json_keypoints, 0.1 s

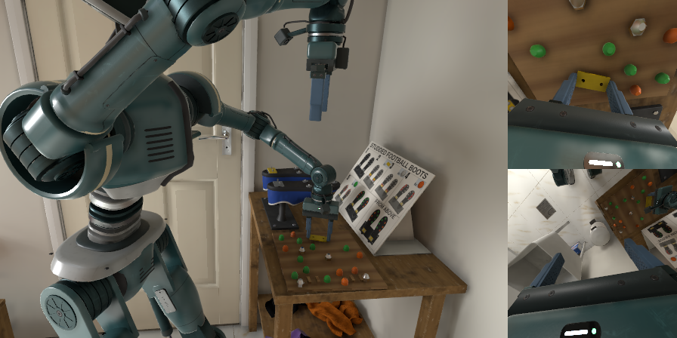R 413 52 487, 0 0 -100, 0 100 0, 110. L 414 393 27, 1 -1 -100, -100 1 -1, 55. Base. Camera 475 -613 583, -26 91 -32, 96 28 2
{"right": {"points": [413.5, 52.4, 607.0, 413.5, -12.7, 487.0, 413.5, 117.3, 487.0]}, "left": {"points": [412.9, 394.3, 146.8, 376.6, 393.5, 26.4, 451.2, 392.9, 27.1]}, "base": [0.0, 0.0, 0.000]}

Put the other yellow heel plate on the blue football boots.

{"right": {"points": [413.1, 52.5, 607.0, 413.1, -12.5, 487.0, 413.1, 117.5, 487.0]}, "left": {"points": [411.0, 395.5, 177.8, 379.7, 395.5, 57.5, 444.3, 393.2, 58.0]}, "base": [0.1, -0.1, 0.000]}
